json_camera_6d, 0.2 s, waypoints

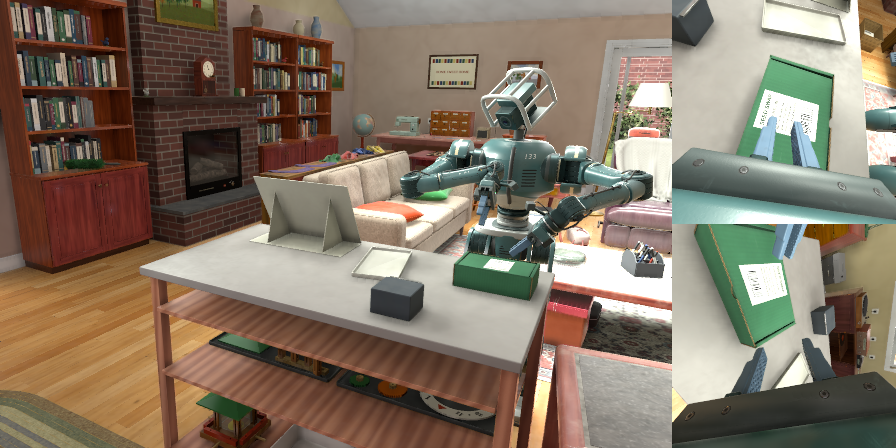R 496 -24 1725, -38 80 -46, -32 -58 -75, 50. L 557 84 1572, -62 61 49, 45 -24 86, 21. Base. Camera 608, 2 -97 -26
{"right": {"position": [0.496, -0.024, 1.725], "rotation": [0.871, 0.138, -0.471, -0.315, -0.577, -0.753], "gripper": 0.050}, "left": {"position": [0.557, 0.084, 1.572], "rotation": [-0.646, -0.753, 0.125, 0.446, -0.239, 0.863], "gripper": 0.021}, "base": [0.000, 0.000, 0.000]}

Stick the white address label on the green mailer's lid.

{"right": {"position": [0.496, -0.024, 1.725], "rotation": [0.872, 0.138, -0.470, -0.315, -0.577, -0.753], "gripper": 0.050}, "left": {"position": [0.530, 0.107, 1.573], "rotation": [-0.649, -0.743, 0.165, 0.484, -0.236, 0.843], "gripper": 0.021}, "base": [0.000, 0.000, 0.000]}
